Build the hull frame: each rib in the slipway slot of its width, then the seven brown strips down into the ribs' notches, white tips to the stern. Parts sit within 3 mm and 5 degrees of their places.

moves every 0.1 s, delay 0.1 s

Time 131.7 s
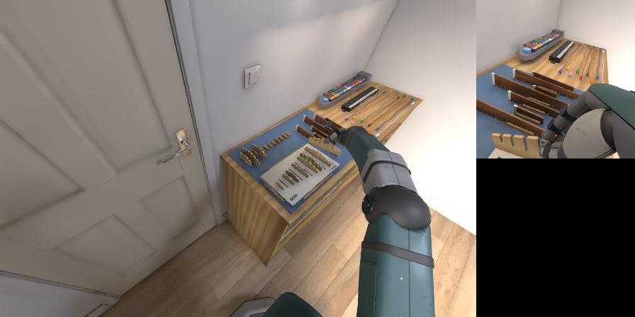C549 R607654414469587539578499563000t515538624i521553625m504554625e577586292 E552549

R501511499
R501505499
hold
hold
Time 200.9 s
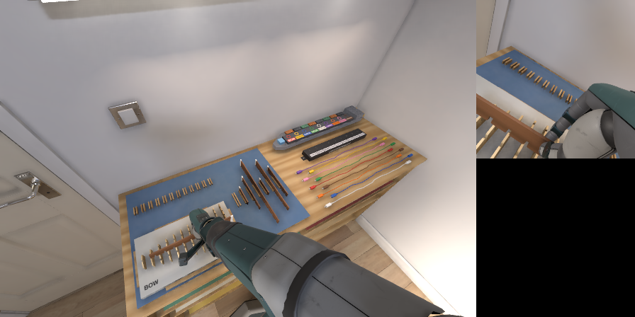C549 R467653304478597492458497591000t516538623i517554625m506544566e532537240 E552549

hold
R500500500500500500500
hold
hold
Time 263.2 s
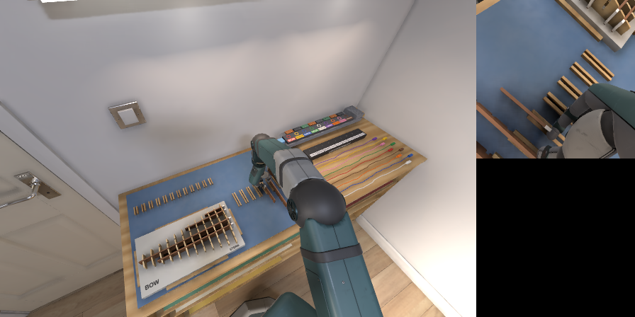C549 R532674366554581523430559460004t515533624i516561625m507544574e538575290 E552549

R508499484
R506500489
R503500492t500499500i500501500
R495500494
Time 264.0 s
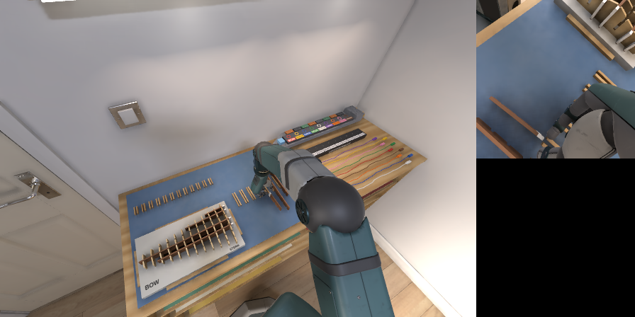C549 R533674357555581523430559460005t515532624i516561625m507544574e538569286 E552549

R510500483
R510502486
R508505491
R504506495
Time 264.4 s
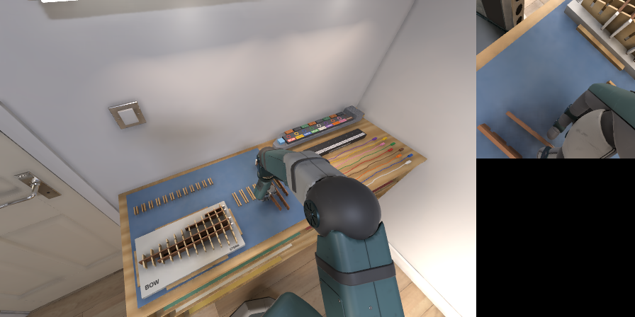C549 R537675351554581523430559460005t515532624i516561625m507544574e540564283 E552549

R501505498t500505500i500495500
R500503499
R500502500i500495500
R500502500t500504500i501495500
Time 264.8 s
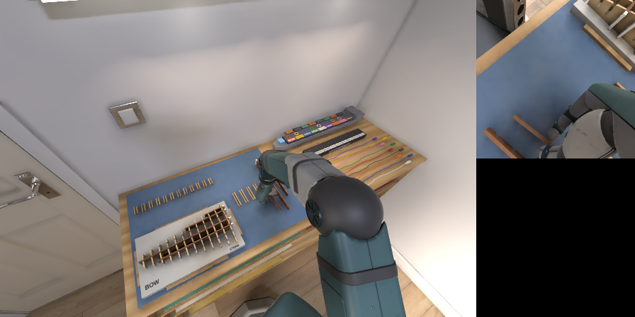C549 R537677350554581523430559460000t515536624i516557626m507544574e540565283 E552549

Rt500504500i501495500
Rt500504500i501495500
Rt500501499i500497499
R500500500t500503499i500496498m500500498
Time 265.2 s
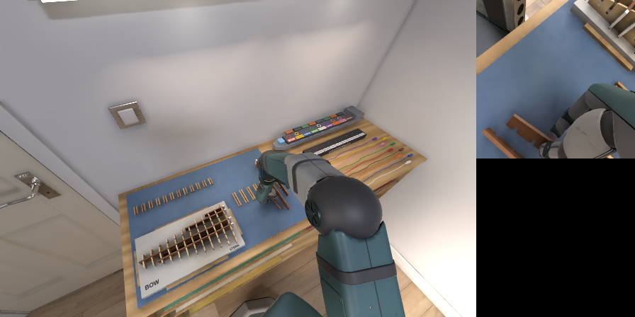C549 R537677350554581523430559460000t515538625i516555626m507544574e540565283 E552549

Rt501505498i501495498m500500497
Rt501507499i501496499m500500497
R500498500m500500497
R500495500
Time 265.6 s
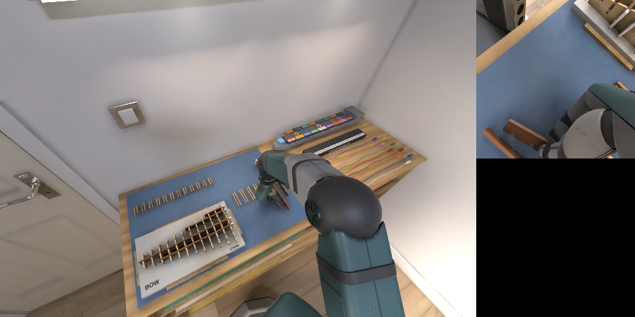C549 R537677350554581523430559460000t515537625i517551626m507544571e540565283 E552549

R500491500
R500487499
R500478499
R499470499500501500500
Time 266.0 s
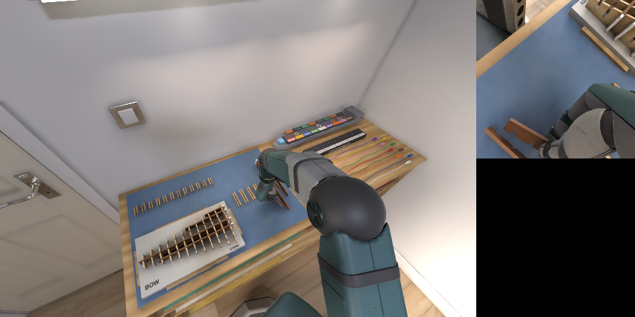C549 R537674350554581523430559460000t515538625i517553626m507544570e540563282 E552549

R494464494502506500500
R488465489503513500500
R482476483505519500500
R479490480507523501500
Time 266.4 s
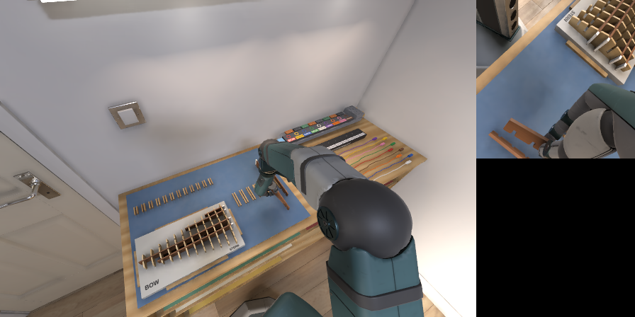C549 R534659347557580519425560471000t515538625i517553626m507544570e540554273 E552549

R478498478508524502500
R478500478508525504500t501507498m500500499
R478500478509525505500
R477499478509526507500
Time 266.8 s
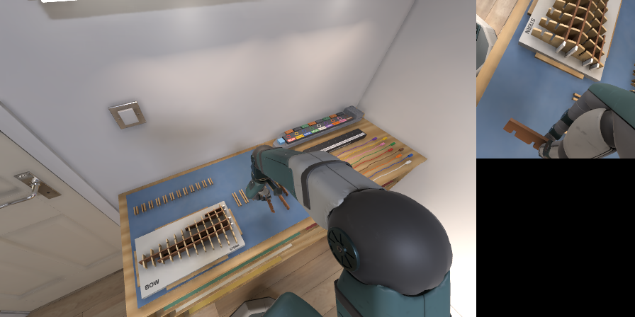C549 R526658339558581509419559500000t515538625i517553626m507544570e539549267 E552549

R478499477510526508500
R478499477510526510500
R478499477510525512500
R478499477509525513500
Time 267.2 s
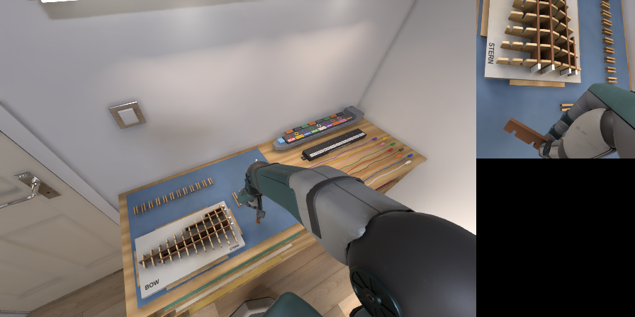C549 R516658328548588500421544542000t515538625i517553626m507544569e538541254 E552549

R479499476509525515500
R479499476508524517500
R479499476507522518500
R479499476506521519500
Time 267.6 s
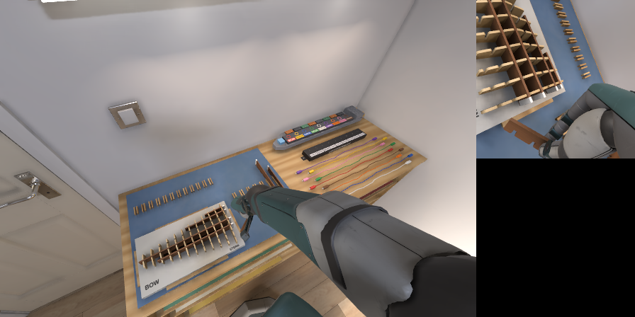C549 R508658320530595497432523569000t515538625i517553626m507544569e540538246 E552549

R480500477505519519500
R482502479503516518500
R485505483502513515500
R488507487500510511500
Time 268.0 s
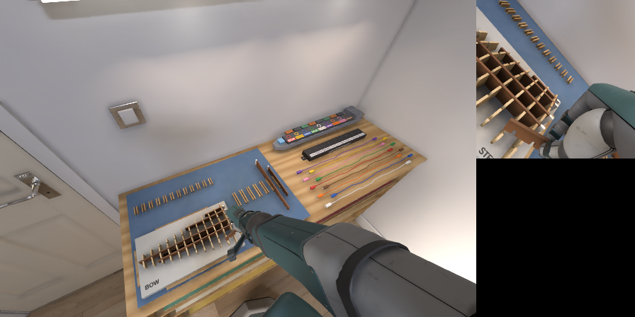C549 R500658310504600500450502586000t515538625i517553626m507544569e540535240 E552549

R492508492500506507500
R496508496
R499505498500501501500
hold
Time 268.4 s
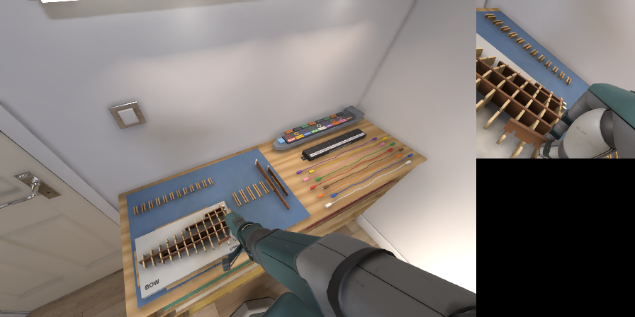C549 R496661307493600500458497591000t515538625i517553626m507544569e539536241 E552549

hold
hold
hold
R500501501500501501500
R500501501500502501500
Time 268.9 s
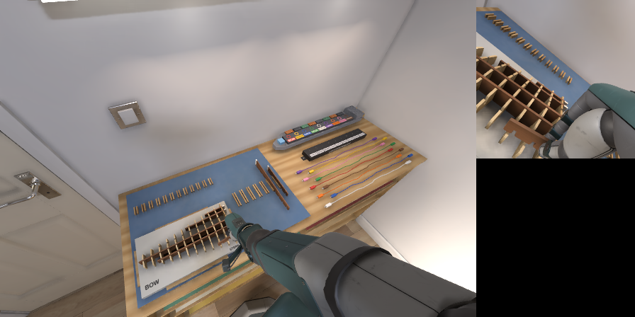C549 R496661306492600500459497591000t515538625i517553626m507544569e539536241 E552549

R500502501500502502500
R500502501500503502500
R501502501499503502500
R501501502499503502500
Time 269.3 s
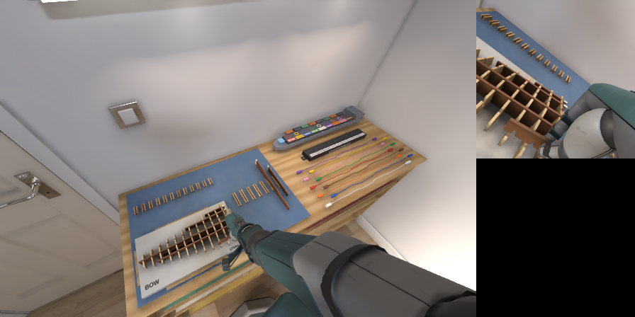C549 R496662307490599500461496592000t515538625i517553626m507544569e538536242 E552549

R501501502500502502500
R500501501500502501500
hold
R500500500500501501500
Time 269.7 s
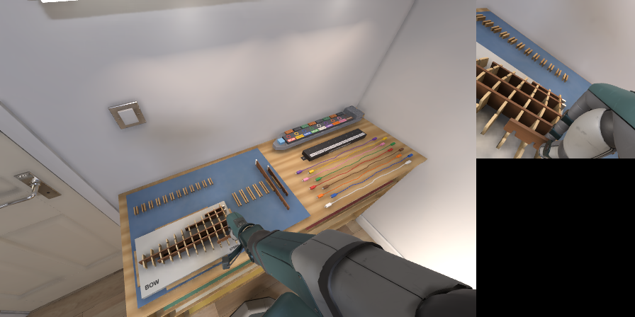C549 R496663308487599499465496594000t515538625i517553626m507544569e538537243 E552549

hold
R501500500500500500500
hold
hold
R500501500
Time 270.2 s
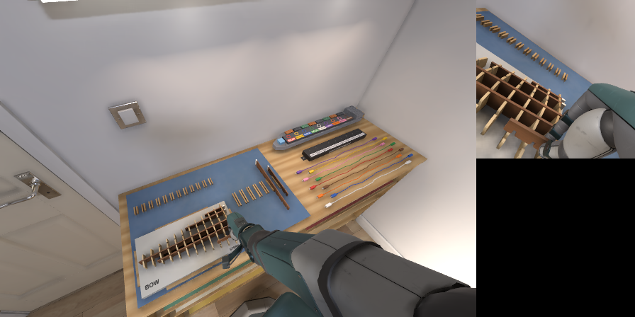C549 R496663308487599500466496594000t515538625i517553626m507544569e538537243 E552549

R500503500
R500505500
R500506500
R501506499
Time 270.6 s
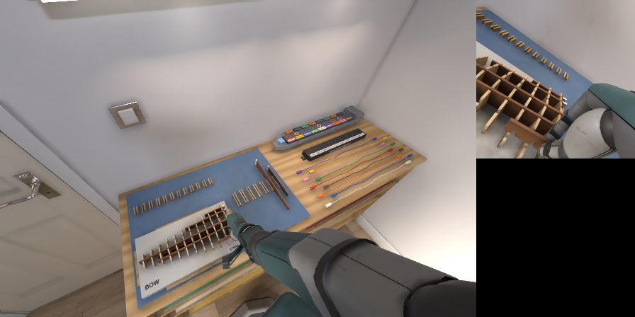C549 R496664308487599500465496594000t515538625i517553626m507544569e537537244 E552549

R501506499
hold
R500501500
hold
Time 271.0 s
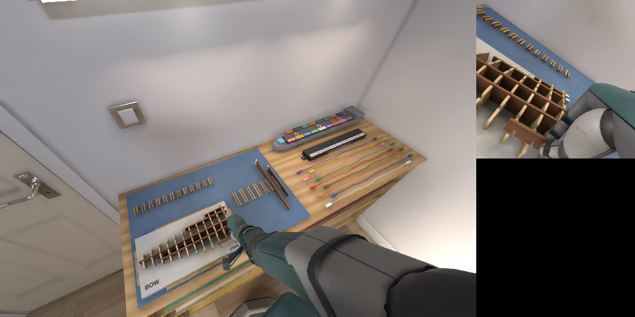C549 R496666307487599500466496594000t515538625i517553626m507544569e536538245 E552549

hold
R499503499t502509497i500493498m500500499
R499506499t503510497i501493498m500500498
R499508499m500500497
R500507500t502509497
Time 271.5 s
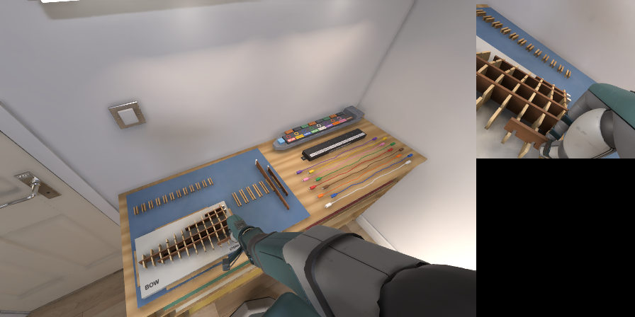C549 R496668307487599499465496594000t515539625i517553626m507544568e535539247 E552549

R499504500m500500498
R499501499
R498501499499500500500
R497502499
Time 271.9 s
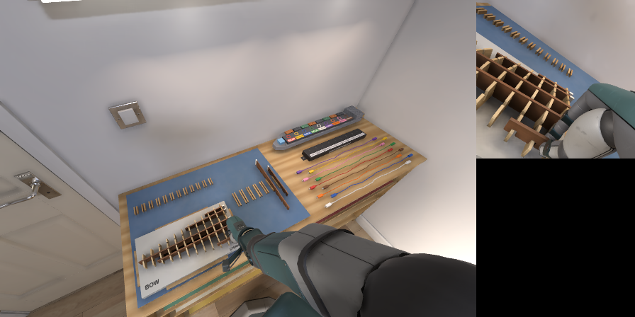C549 R495669307487599500465496594000t515539625i517553626m507544565e535539248 E552549

R498503499
R500505499
R500507499
R500508499
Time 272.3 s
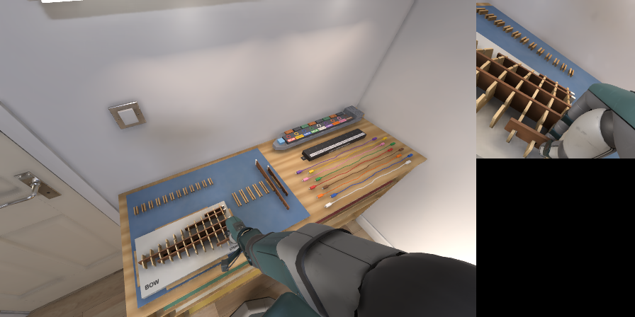C549 R495669307487599499465496594000t515539625i517553626m507544565e534540249 E552549

R500506500
hold
hold
hold
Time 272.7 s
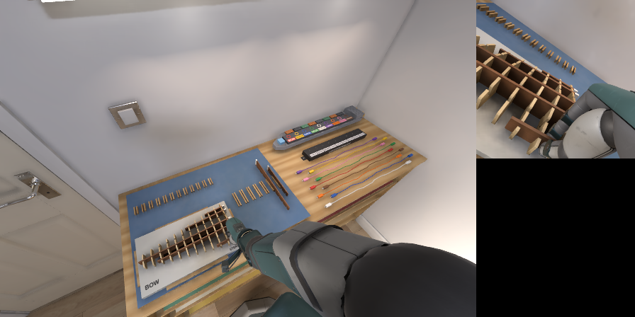C549 R495672307487599499465497594000t515539625i517553626m507544565e533541250 E552549

R500502500
R500503499t501507498i500494498
Rt500502499i500498499
R500500500t500499500i500501500
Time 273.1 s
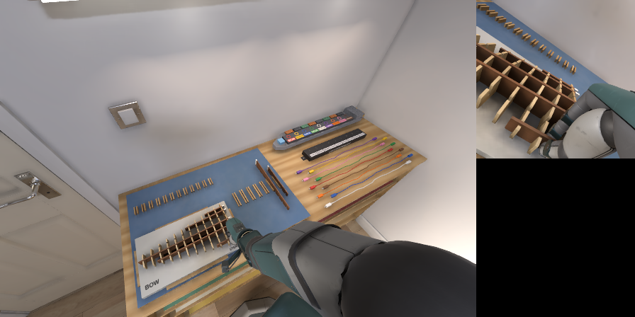C549 R495672307487599499465497594000t515539625i516553626m507544565e533541251 E552549

R500499500t500497500i500504501
R500498500t501496500i500507501
R500495500t500493499i498515500m500499504
R501490500t500495499i498513500m500500506
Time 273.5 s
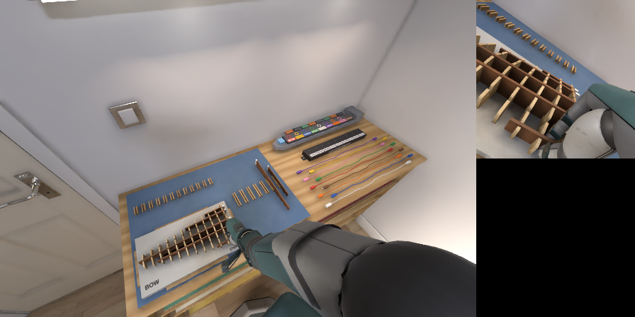C549 R495672307487599499465497594000t515534625i517554626m507544565e533540250 E552549

R501480500t500499500i499506499m500500506
R501471501i500499499m500500505
R504467507500496495500m500500502
R509470516499492489500i500497499m500500502
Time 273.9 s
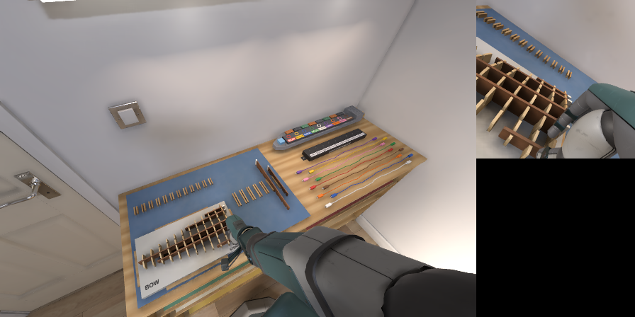C549 R495663307487599499465497594006t515532625i516563626m507543572e539536241 E552549

R514481526497487483500
R518493533495482480500
R520500536493479479500
R521501536492477480500
